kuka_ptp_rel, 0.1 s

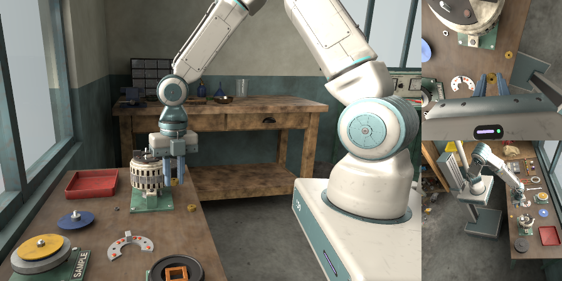R joints 45 32 33 120 -29 36 -108, 469 -135 115, 0 0 -100, -90 -43 0, 22. Torso joints 524. Base. Camera 367 554 412, 1 -96 -27, -100 -2 2

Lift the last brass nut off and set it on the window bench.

PTP_REL {A1 -3.70, A2 2.05, A3 -4.26, A4 0.74, A5 -0.14, A6 -3.89, A7 8.38}
GRIP(0.0)
